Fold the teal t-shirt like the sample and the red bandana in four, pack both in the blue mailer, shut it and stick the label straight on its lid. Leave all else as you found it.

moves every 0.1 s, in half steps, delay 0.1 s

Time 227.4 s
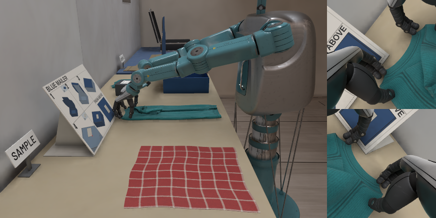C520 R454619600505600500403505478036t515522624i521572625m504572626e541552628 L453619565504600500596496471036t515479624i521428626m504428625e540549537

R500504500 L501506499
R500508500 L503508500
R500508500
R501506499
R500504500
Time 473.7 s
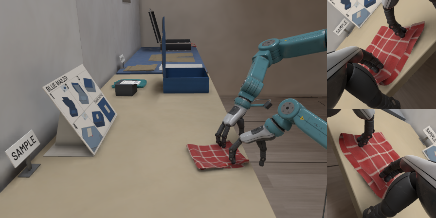C520 R567620493503600499413502452076t515501624i521592626m504593626e621546565 L573621458492600500598508481076t515499625i521408625m504408626e633586388

R517506496500506497500 L511508494499506518500
R518508498500506503500m501497500 L510508495499506518500
R520510496502506513500 L510508495499506518500
R521512495502506521500m501498500 L508508494499506518500m500499500
R521512495501506525500 L508510494499506518500
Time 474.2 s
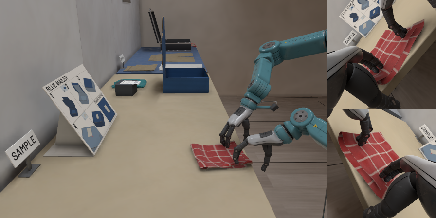C520 R571621492498600500410498457076t515501624i521592626m504592625e623549566 L575623456475597501594524476075t515499625i521408625m504409626e639588383

R520510496498506526500m500499500 L507512495499506518500
R520508496498506526500 L507514495497506519500
R518508495500506527500 L507514495497506519500
R517508494500506527500m500501500 L508512494499506518500
R515512495498506526500 L508510494499506518500
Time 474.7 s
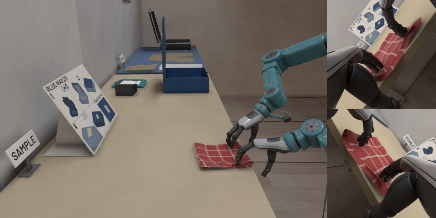C520 R575623491475597500411477462075t515501624i521592626m505591625e629560568 L576626455459591501587540470077t515499625i521406625m504408626e645590379

R515514495498506526500 L507508495497506519500
R515516495500506527500 L507508495497506519500i500503501
R515516495499506528500 L505508494497506519500
R513516495497506527500 L507508495497504519500
R511516497498504526500 L508510497498502517500i500503500
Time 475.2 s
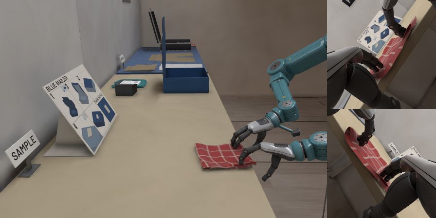C520 R578626489452588501417455467076t515501624i521593625m505592625e636571565 L577627454444583502577553465077t515499625i521407626m504408626e651591376

R510516498501502525500 L507510498499502518500
R510512498503500527500 L507510498499500518500
R508508497501500525500 L508510497501500517500i500504500
R507508498501500525500i500498500 L508508497502500518500
R504508498501500520500i500498500 L506506497501500514500
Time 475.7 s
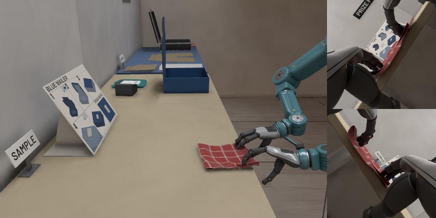C520 R580628489433574502429436469076t515501624i521593625m505592625e642579562 L579629453431572502566565464077t515499625i521407625m504408626e656594377

R503504500501500511500i500499500 L503504500
R500502500 L500502500499500501500
hold
L500502500500500500500
hold
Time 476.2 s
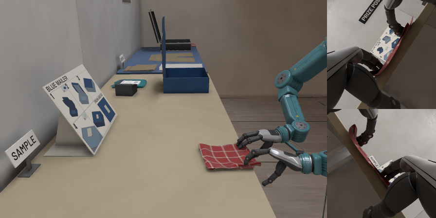C520 R581629488426567502436430468076t515501624i521592625m505592625e643581560 L579629453426567503562570464076t515499625i521408625m504408626e657594377

R500500500
R500498500t500501500 L500500500t500498500i500504501
R499496499 L497496500t500494501i500506501m500502500
R497494497t500502500i500498500m500499500 L497492500t500501500i500502500m500500499
R494490497501500499500t500506500i500496500m500498500 L494490500t500496500i500504500m500502499
R491490498t500501500i500499500m499500500 L493490502t500502499i500500499m500502500
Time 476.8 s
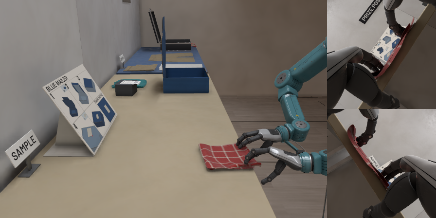C520 R580628488426567502436430468074t515503624i521591625m505591625e643581560 L579628453426567503562570464072t515497625i521410626m504409625e657594377

R489492498t500508500i500495500m500497500 L490490502t500498499i500501500m500503500
R484494497t500502500i500498500 L487494502t500497500i500503500m500505501
R483496498t500503500m500499500 L485496502t500495500i500505500m500502500
R484500499t500509500i500493500m500496500e487492496 L487500502t500488500i500509500m500504500
R487504499t500499500i500499500m499500500e490494496 L490504502t500499500i500501500m500501500
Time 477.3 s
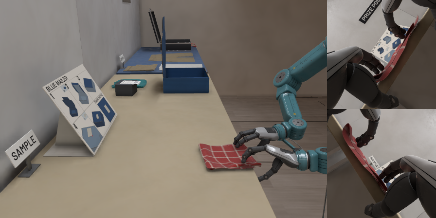C520 R577626487426567503435431468065t515508624i521587625m504589625e641580560 L576626453426567503562570464063t515492624i521415625m504413625e655594377

R492506500t500504500i500496500m500497500 L494506500t500495500i500503500m500504500
R496508499t500497500i500501500m500497500 L497506500t500503500i500498500m500501500
R499506499 L499506499
Li500498500
hold
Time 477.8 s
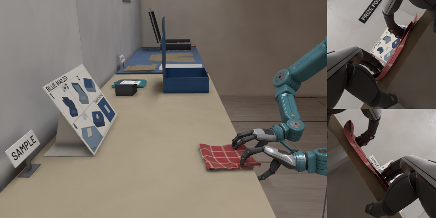C520 R575628487426567503436431468059t515510625i521584625m504584625e640580559 L575628454426567503562570464059t515490624i521416625m504416625e655594378

hold
Li501500500
R499502501 L499502501
R499504501 L499506501
R499506501501498501500 L500508500
L500508500i500502501
R500504500500500500500
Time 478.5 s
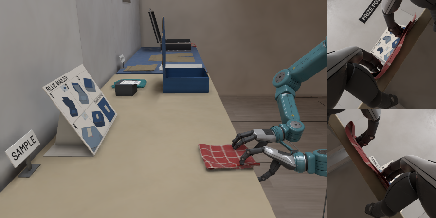C520 R575628488425567502436430467060t515510625i521586625m504584625e640580559 L575628453426567503561570464061t515490624i521413625m504416625e655594379

Ri500498500 Li500505501
R499506499 L500506500i500506500
Ri500497500 L500508500i500507500
R501506501 L500508500499500499500
R504506501500500500500i501496500 L506508500i500508500
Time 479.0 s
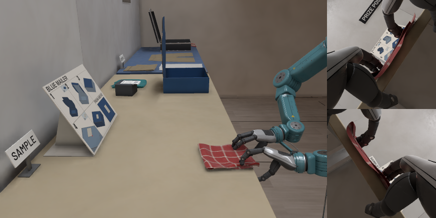C520 R575628487425566502437430468061t515510625i521586625m504584625e640580558 L575628454425566503561570464062t515491624i521412625m504416625e655594379

R508506500i501495501 L508508500500500500500
R511504499501500501500 L508508500499500501500i501509500
R511506499501500501500i501493501 L508508500i501510500
R510508501501500501500i501493500 L510508498499500501500
R510506501501500501500i500492500 L511510499i501511499
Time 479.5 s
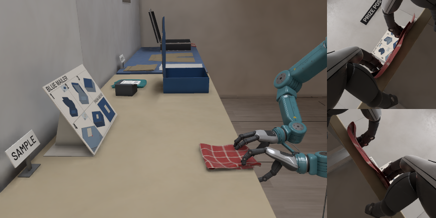C520 R577628487424565503438428468061t515510625i521587626m504584625e641581558 L576628454424565503560572464061t515491624i521413625m504416625e656594379

R511506499i500491499 L510510498i501511499
R511508499500500500500 L510508501500500500500i501512499
R511508499500500503500i500491499 L511510499499500501500
R511508499 L511510499i500511500
R511506499 L508510500497502500500
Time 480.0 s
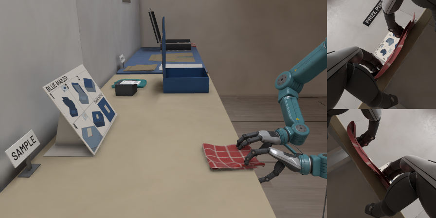C520 R579629487422562503440426468061t515510625i521586625m504584625e643582558 L578628454422562503558574464061t515491624i522414625m504416625e657595379

R510508501501500499500i501491500 L508510500i500512500
R511508502501500501500 L510510498500500500500
L510508498i500512500
R506506500 L506510500499500499500
L503510500
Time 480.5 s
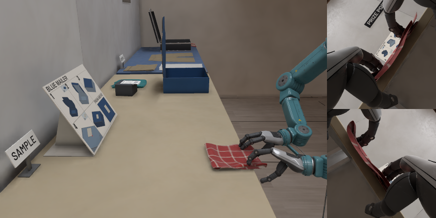C520 R581629487421561503442425468060t515510625i521585625m504584625e644583558 L580628453421561503556575465060t515491624i521416625m504416625e658595378

Ri500490500
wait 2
R500506500501498501500t500502500i500495500m500499500 L503510500497502500500t500497500i500505500m500501500
R499506501503498503500t500507500i500494500m500498500 L501508501496502502500t500493500i500506500m500503500
R499504501503500506500t500500499i500499500m500499500 L499508501497500503500t500499500i500501500m500501500
R497502500502500507500t500507500i500493500m500497500 L499506501497500506500t500493500i501507500m500503500
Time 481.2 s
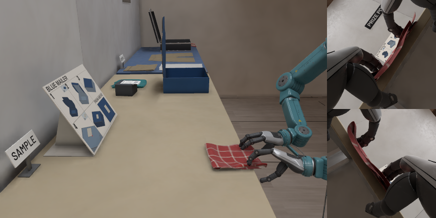C520 R581628487419559502444424467056t515513625i521584625m504583625e644583558 L580629454419559503554576463056t515487624i520415625m504417625e659595378

R496502499500500508500t500501500i500499500 L499504501499500507500t500499500i501500500
R497502497500500508500t500503500i500498500m500499500 L497502503499500507500t500496500i501503500
R499502499502500507500t501512498i500491499m500495499 L497502503499500507500t501488498i500510500m500505499
R497498497500500506500t500504500i500495500m500495500 L497500503500500508500t500496500i500506500m500505500
R497498497500500506500i500495500m500495500 L497498503500502506500i500506500m500505500
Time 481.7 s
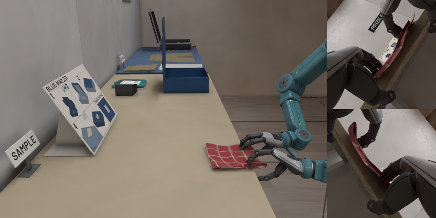C520 R580628487415553503449421467045t516520624i521581625m504579625e644584556 L579628454415553502549579463045t516479624i521417625m504421625e658596380

R499500499500500506500t499500501i500496500m500496500 L499500501499500504500t499501501i500499500m500504501
R500498500i500495500m500495500 L499498501499500504500m500505500
R501496499500500503500t500503500m500495500 L500498503500500503500t500494499i500505500m500502500
R500496497500500503500t500503500i500495500m500495500 L500496503500500503500t500499500i500502500m500503500
R500496497500500503500t500504500i500495500m500495500 L501496501t500496500i500508500m500506500
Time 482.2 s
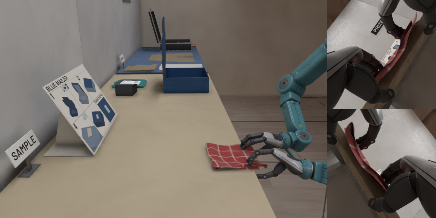C520 R580627486413549503453419467037t515522624i521576625m504572625e644585555 L579628454413550502545581463038t515477624i521420625m504427626e658596381

R500496500500500503500t500504500m500496500 L501496501500500503500i500511500
R501496499t500504500i500495500m500495500 L501496501i500503499m500502499
R501496499t500504500i500495500 L500496503t501487497i500508498m500505498
R501494496500500497500t500504500m500495500 L501496501500500497500t500497500i500505500m500505500
R501494499t500504500i501495500 L501494501501500496500t500497500i500510500m500504500
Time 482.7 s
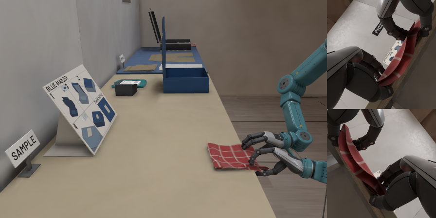C520 R580626486412548503454418467025t515527625i521569625m504565625e644585555 L579626455413549502544582463023t516469623i521429624m504433624e658596381

R501494499500500497500t500504500i501495500m500495500 L503494503t499501501i500510501m500503501
R501494499500500497500t500504500i500495500 L501494501500500497500t500498500i500505500m500504500
R501494499500500497500t500505500i500495500m500496500 L501496501498500496500t500497500i500506499m500504500
R501494499500500497500i500495500 L501496501498500496500t500497500i500507499m500505500
R499494499501500496500t500505500i500495500m500496500 L501496501500500494500t500497500m500505500
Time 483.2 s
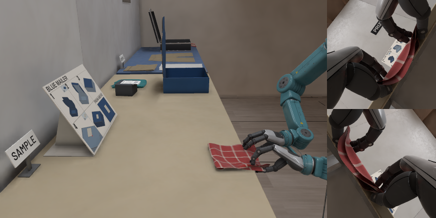C520 R581624485414551503451419467013t516533625i521563626m504559625e644584556 L580625455414551502547580463015t515468624i521436626m504439625e658596381

R499496499500500494500i500494500 L501496501t500497500m500505500
R501498499t500504499i500496499 L500498500500500497500t500496500i500505500
R503500500500500497500t501515495i499490496m500495498 L500498500500500497500
Rt502522491i499485494m500492496 Lt500493498i500506498m500503499
Rt501516494i499488496m500494498 Lt501483494i500512495m500507497
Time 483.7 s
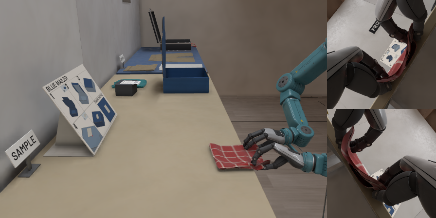C520 R581623485416553503449421467002t516540624i521558625m504555625e644584557 L580624456416554503550579463006t516464624i521442626m504445625e659596380

Rt501517493i499487495m500494497 Lt502476490i499517493m500509496
Rt502524488i499481492m501491496 Lt503475489i499518493m500509496
Rt503526488 Lt503476488i499518492
Ri498481492 Lt503475488i499519492m501509496
Lm501510495
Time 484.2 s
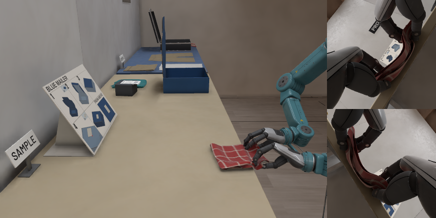C520 R581623485415553503449421467000t517541624i524557625m505555625e644584557 L580624456416554503550579463000t517460623i524445625m504447625e659596380

Rt502526487i497481491m500490495 Lt501474488i494517492
Li491515493m500511495
Ri503480492
Lt502474488i494518492
Li496519491
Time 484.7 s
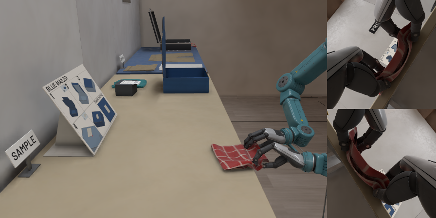C520 R581623485415553502449421467000t516542623i517557625m504554625e644584557 L580624456416554503550579463000t516459623i523445625m503449625e659596380

hold
Lt503474488i499520491
hold
R499504504
R500498503 L497494497m502509496
R499490501 L497486497
R497480503500502500500e492492506 L497474497500498503500
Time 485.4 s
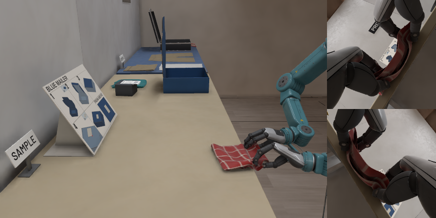C520 R581623485416553502449421467000t516542623i518557625m504554624e644584557 L580623456416554503550579463000t515459623i520444626m504449625e659596380

R497470503e490488508 L497466500t503474487
R496462502500502497500e491486513 L493458502501500499500
R490456502500502494500e489482515 L489454501501500496500
R483454501500502492500 L482452499501500493500
R475454501500500492500 L476454500500500492500m499510495
